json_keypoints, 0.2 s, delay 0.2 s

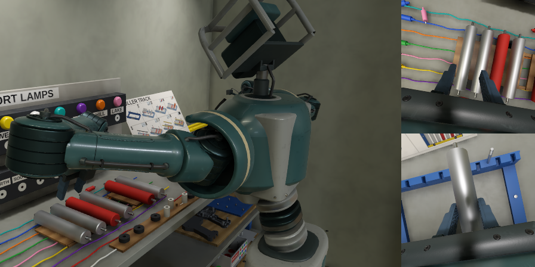R 412 -634 965, 43 1 -90, 1 -100 0, 37. L 433 257 962, 44 0 -90, -1 -100 0, 45. Base. Camera -280 816 1365, 48 -83 -27, -86 -51 4
{"right": {"points": [360.6, -634.7, 1073.6, 412.0, -605.4, 965.4, 412.4, -662.6, 965.2]}, "left": {"points": [380.7, 257.1, 1070.1, 432.7, 224.5, 962.0, 433.4, 289.0, 962.2]}, "base": [0.0, 0.0, 0.000]}

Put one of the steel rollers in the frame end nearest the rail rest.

{"right": {"points": [353.6, -722.0, 1052.7, 405.1, -700.0, 944.2, 405.5, -744.4, 944.5]}, "left": {"points": [380.6, 257.2, 1070.1, 432.6, 224.6, 962.1, 433.3, 289.2, 962.2]}, "base": [-0.2, 0.1, 0.000]}
